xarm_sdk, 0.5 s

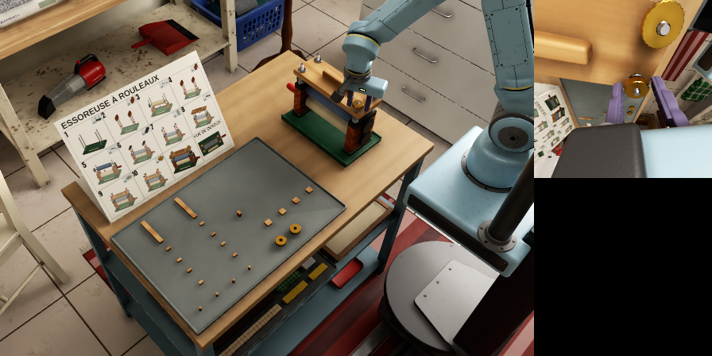R 415 182 206, 0 0 -100, -93 -37 0, 36. Base. Camera -169 1056 1168, 45 -43 -78, -69 -72 0
arm.set_servo_cartesian([415.1, 182.1, 205.8, -179.8, 0.0, -68.2])
arm.set_gripper_position(426)
base.move(0.0, 0.0, 0.0)

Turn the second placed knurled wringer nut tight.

arm.set_servo_cartesian([400.8, 193.5, 206.2, -180.1, 0.0, -4.8])
base.move(0.0, 0.1, 0.0)
